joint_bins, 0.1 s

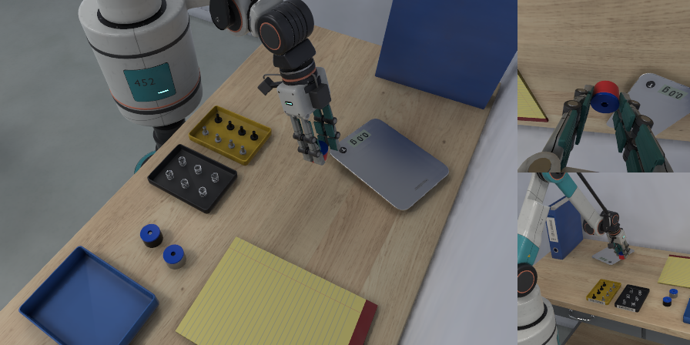R joints -31 36 145 1 67 -3, 597 347 111, 32 21 -92, -56 83 0, 39. Torso joints 215. Camera 1091 130 736, -59 10 -80, 23 97 -4

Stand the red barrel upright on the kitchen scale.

122 132 124 127 128 131 63 128
